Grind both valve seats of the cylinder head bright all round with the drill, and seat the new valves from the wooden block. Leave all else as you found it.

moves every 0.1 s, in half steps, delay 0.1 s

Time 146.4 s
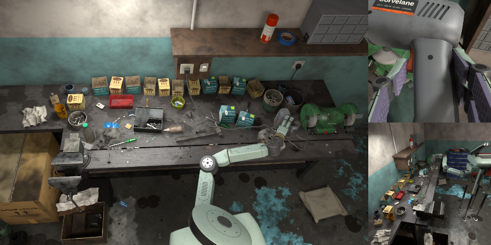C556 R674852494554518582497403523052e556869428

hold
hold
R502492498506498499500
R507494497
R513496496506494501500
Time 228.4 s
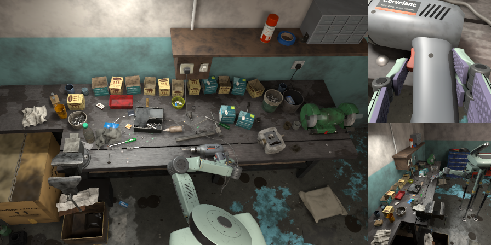C556 R585930472480568571596500527052e513857419

hold
hold
R498504500510504501500
R496510499520508505500
R496512497521508505500
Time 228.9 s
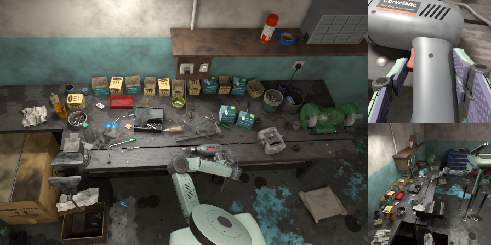C556 R585931472481563575597500525052e513858420

R498508498518506503500
R500504498514504502500
R500502500510504501500
hold
hold
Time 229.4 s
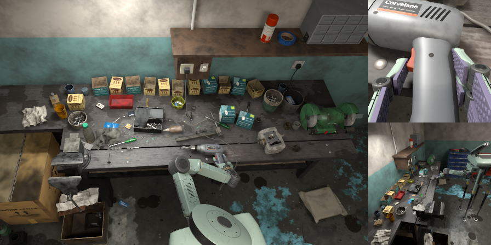C556 R584933472482554582598500522052e514859421

hold
hold
hold
hold
hold
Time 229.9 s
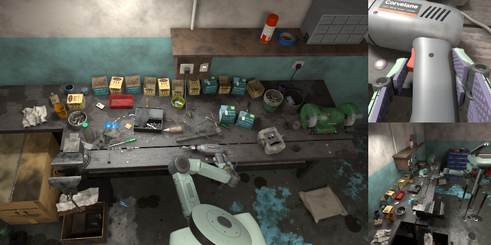C556 R584933472482554582598500522052e514859421

hold
hold
hold
hold
hold
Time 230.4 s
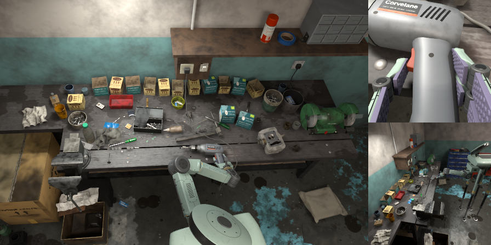C556 R584933472482554582598500522052e514859421

hold
hold
hold
hold
R500502500498502502533
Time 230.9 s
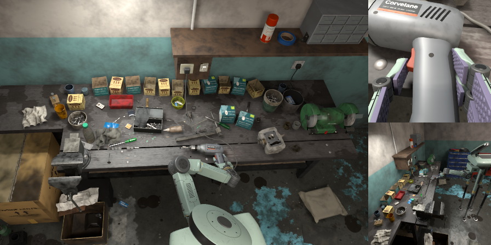C556 R584933472482554582598500522052e514859421

hold
R502500500
hold
R500500500
hold
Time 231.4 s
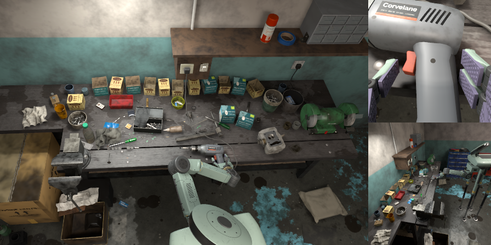C556 R585933472482555582598501521083e514859420

hold
hold
hold
hold
hold
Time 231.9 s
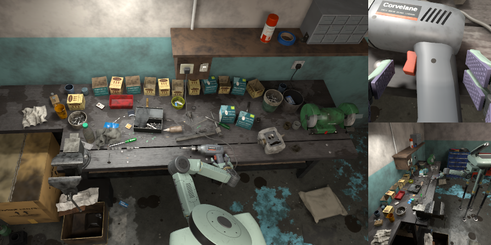C556 R584933472482555582598501521085e514859420

R500498500
hold
R501496496
R501492490
R505480482
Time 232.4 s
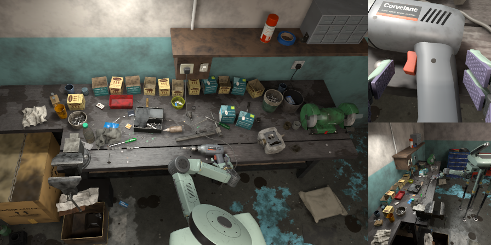C556 R585932471482555582598501521085e514859420

R505468477
R506450475
R506434475
R505414477e484472484
R507402481e478478483
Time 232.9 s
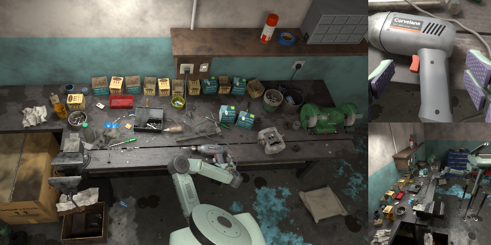C556 R586918465483555582598501521085e512852417

R513404492498502500500
R528416504498508500500
R550436519498514500500e509508507
R570456534496522501500e521524519
R588476551494528501500
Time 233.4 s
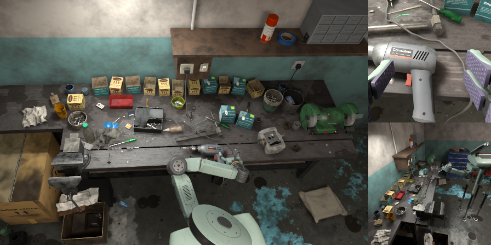C556 R596899467490557581599501511085e512851417

R601486559496532501500
R607492560496534501500
R605494559494534501500
R608492562494534499500
R607492560494534499500
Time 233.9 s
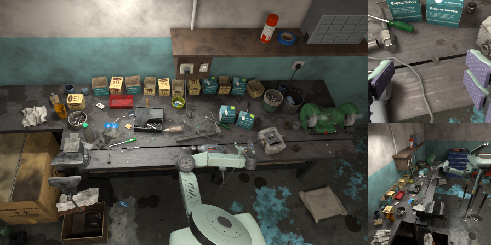C556 R622896482511562578599502484085e525854423

R607494560494534501500
R601496557494532501500
R595502554496528499500
R588510551496526499500
R580520546496522499500
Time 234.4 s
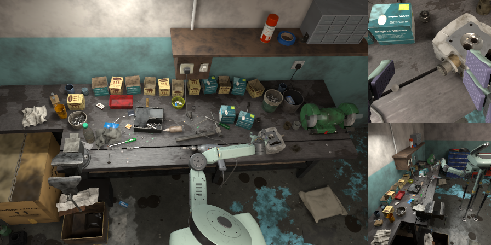C556 R647895496530567568591502459085e543860427

R573524543498518500500
R569528540498514500500
R569530540498514500500
R569532540498514500500
R567530538500512500500
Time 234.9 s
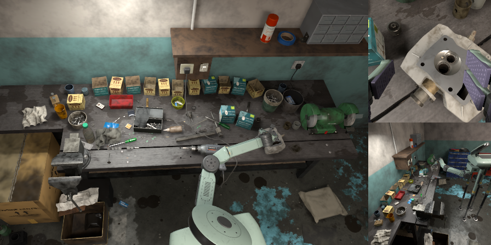C556 R663901506538569562585501447085e558866427

R560526533500510500500
R552522530500510500500
R535516521500508500500
R524512514
R511506508
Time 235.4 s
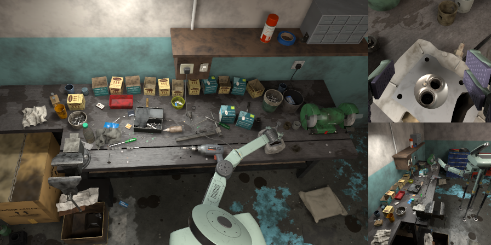C556 R676906513543570558580500440085e577872423

hold
hold
hold
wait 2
R502504502
hold
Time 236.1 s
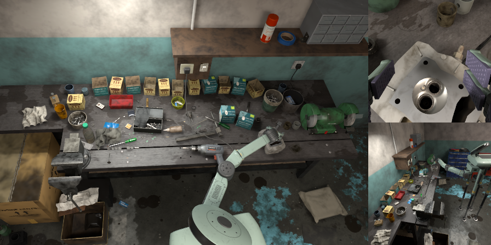C556 R677907514543569558580500440085e580873422

hold
hold
R494492497
R487482492
R475468488
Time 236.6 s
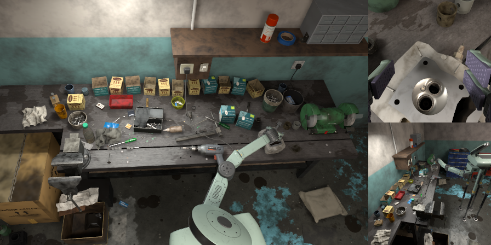C556 R676906514543569558580500440085e578872423

R462458482
R443450476500496498500
R423454471502490498500
R403464470502484500500
R391474468504482501500
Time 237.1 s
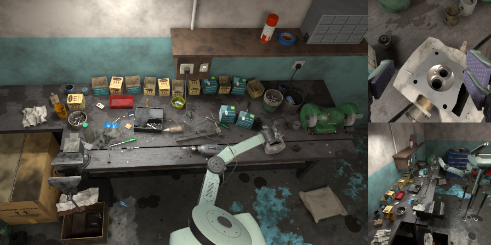C556 R665896509541568560582500443085e562866427

R389482468504480501500
R383484467504478501500
R383484467504478501500
R381482469504476501500
R381484469504476501500e411466471
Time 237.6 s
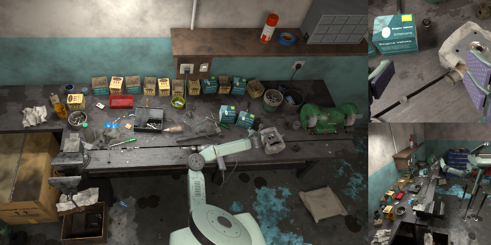C556 R634891499529565570592503460085e529857424

R381482469504476501500
R382482467504478501500
R382482467504478501500
R383484467504478501500
R383484467504476501500e423508463
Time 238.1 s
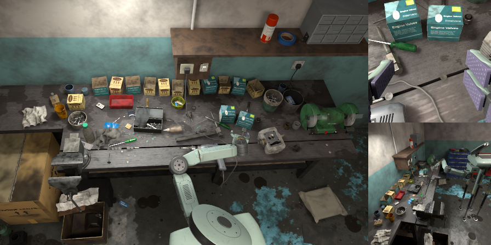C556 R607887492516562577597504477085e511852417

R380484467504476501500e423518461
R381486469504476501500e426512455
R383488467504478501500
R384490461504478501500
R383494459504478501500
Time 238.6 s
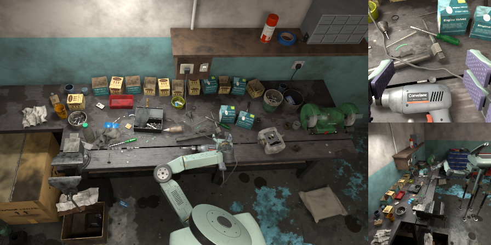C556 R574883482499558581600504498085e487853401

R385496459504478501500
R387498459504478501500
R383500457504478501500
R383500455504478501500
R383500455504478501500e447508407
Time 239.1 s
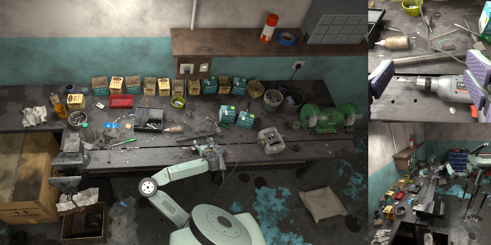C556 R545882471485555582599503516085e471856382

R383500455504478501500
R385500457504480501500
R383500457504478501500
R385498455504478501500e473508395
R385500453504478501500e478504388
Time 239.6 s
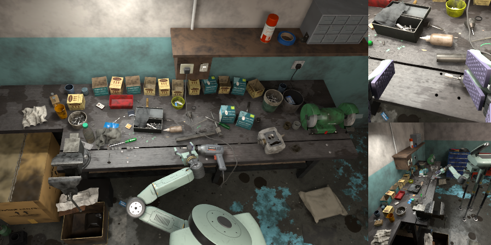C556 R519882461471552581595503532085e461860361

R387500456504480501500e485512393
R387500456504480501500e488526399
R387500457504480501500e494530404
R397500459504480501500e500526417
R410500465504482501500e504520432
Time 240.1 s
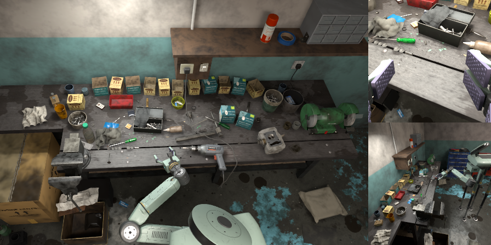C556 R490882449457548576588501548085e458864334

R437500475502488500500
R460500484502492500500
R483500493
hold
hold
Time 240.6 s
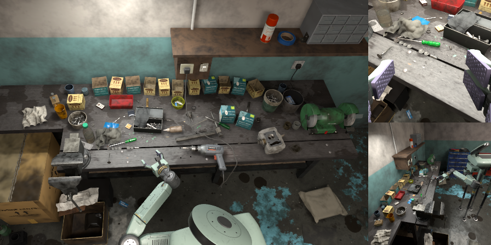C556 R475882443450547573582500557085e458868323

hold
R498490502502498502500
R491474505504496503500
R483450508507494507500
R476430511511490510500
R470410514514488514500
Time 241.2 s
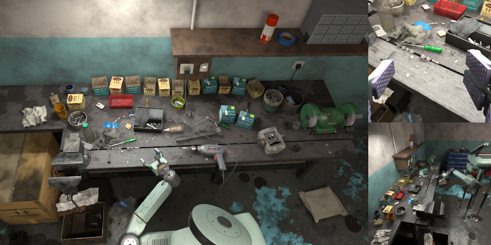C556 R472875444446543573580501559085e459865324

R465396515518486517500e508454517
R464394515518484517500e510450518
R464388515518484517500e511452522
R463390517518484517500e511456524
R464392515518484517500e511458524
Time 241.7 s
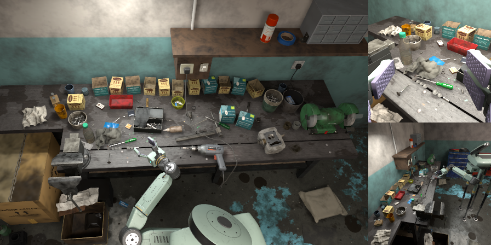C556 R463848448432524570572502569085e461853330

R468404514516486514500e511462522
R474418510514488512500e510470518
R478438509511492510500e508478513
R487460506507494507500
R493482503
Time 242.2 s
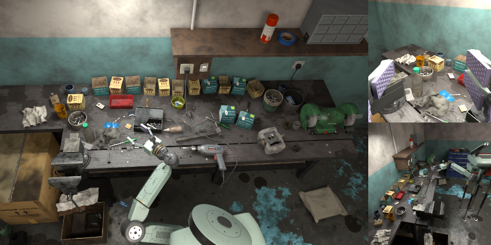C556 R456827451424509564564500577085e463846334

hold
hold
hold
B502500501
B508501503
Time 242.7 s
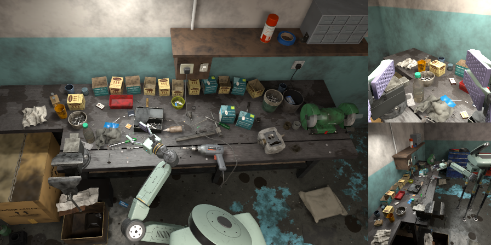C556 R456826451423507563563500577085e463845335

R500502500 B516503506
B524505509
B532506513
B540508516
B546509519
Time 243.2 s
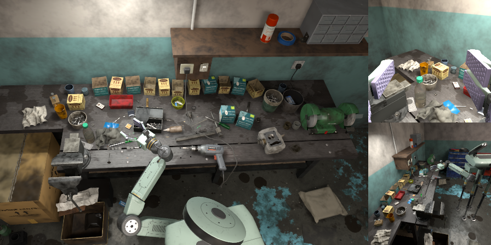C556 R446826458421507561561500579085e458845340

B553511522
B558512524
B564513526
B567513527
B570514529
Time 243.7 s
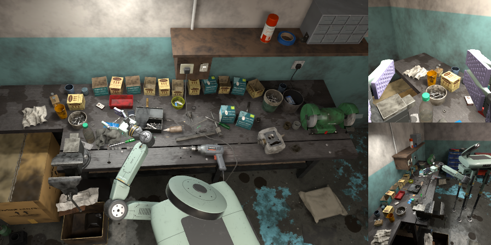C556 R418826474416507554554500584085e441845357

B573515530
B574516530
B574516531
B574516531
B572515530
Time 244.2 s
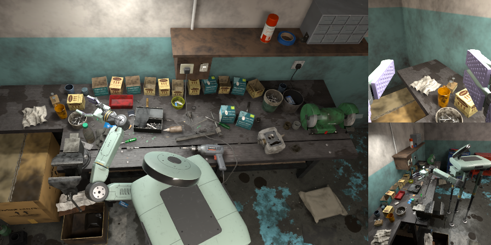C556 R376826492410507544544500590085e411845381

B570514528
B564513526
B561512525
B555511523
B549510520
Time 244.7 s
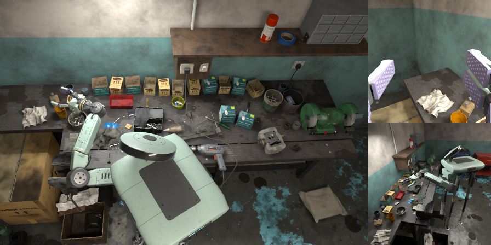C556 R344826503407507536536500593085e391845393

B542508517
B535507515
B528505512
B519504508
B510502504
